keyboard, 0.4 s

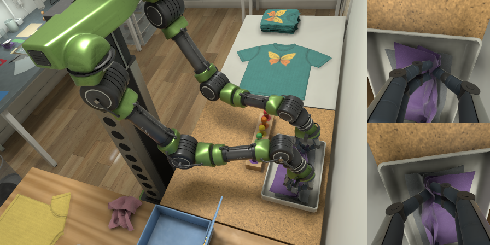R 216 1053 546, -1 100 1, -91 -1 41, 0, tips 0 -3 143, 12 10 146, -12 10 145. L 283 1053 720, -2 100 1, 92 2 -39, 0, tips 0 15 144, 12 -1 145, -12 1 145. Camera 1096, -15 73 66, 98 20 0

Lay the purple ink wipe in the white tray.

R> d12 r2 s6 z26 thumb 0 -15 2 index 0 10 2 middle 0 9 1 L> d12 r2 s5 z26 thumb 0 8 3 index 0 -14 2 middle 0 -17 2
